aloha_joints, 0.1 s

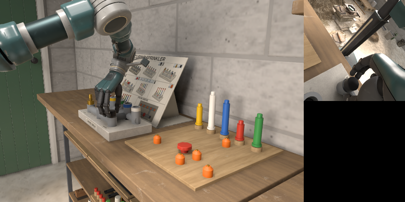R joints -3 114 -25 85 -43 99 29, 287 -516 87, 1 0 -100, -68 73 0, 39, tips 15 20 124, 23 74 125, 7 74 125, -10 40 66, -21 39 59. Torso joints 625. Base. Camera -563 -398 322, 93 -29 -23, -30 -95 0
[-0.055, 1.985, -0.433, 1.482, -0.751, 1.721, 0.501, 0.40, 0.015, 0.020, 0.124, 0.023, 0.074, 0.125, 0.007, 0.074, 0.125, -0.010, 0.040, 0.066, -0.021, 0.039, 0.059, 0.625, 0.000, 0.000, 0.000]

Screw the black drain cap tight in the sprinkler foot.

[-0.133, 2.004, -0.312, 1.587, -0.974, 1.775, 0.208, 0.40, 0.014, 0.019, 0.124, 0.023, 0.074, 0.125, 0.007, 0.074, 0.125, -0.010, 0.040, 0.066, -0.021, 0.039, 0.059, 0.625, 0.000, 0.000, 0.000]
